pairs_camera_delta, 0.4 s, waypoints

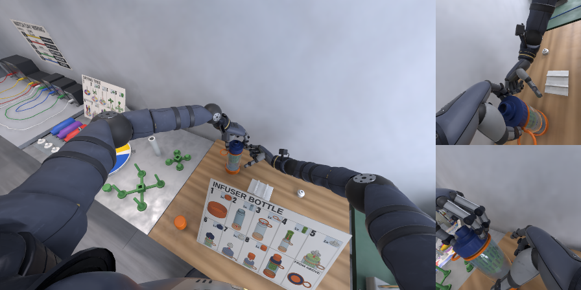R 136 53 803, -92 23 31, 3 -76 65, 72, tips 15 -12 123, 15 106 123, 6 44 76, -10 41 66, -21 39 59. L 81 3 744, -1 66 75, -95 22 -20, 61, tips 16 -9 124, 25 -85 126, 6 -85 125, -10 -43 56, -22 -41 51. Base. Camera 752, 0 -66 -75

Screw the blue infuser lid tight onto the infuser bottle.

R: position x=+22 y=+9 z=-6 rotation rx=-0.3 ry=+2.0 rz=-1.4 grip=-25 thumb thumb_x=+0 thumb_y=+15 thumb_z=+1 index index_x=+0 index_y=-18 index_z=+2 middle middle_x=+0 middle_y=-1 middle_z=-2 little little_x=+0 little_y=+0 little_z=+0 | L: position x=+0 y=+0 z=+0 rotation rx=+0.0 ry=-0.7 rz=-0.8 grip=-2 thumb thumb_x=+0 thumb_y=+1 thumb_z=+0 index index_x=+0 index_y=-1 index_z=+0 middle middle_x=+0 middle_y=-1 middle_z=+0 ring ring_x=+0 ring_y=+0 ring_z=+0 little little_x=+1 little_y=+1 little_z=+1 | base forward=+0 left=+0 turn_left=+0.0
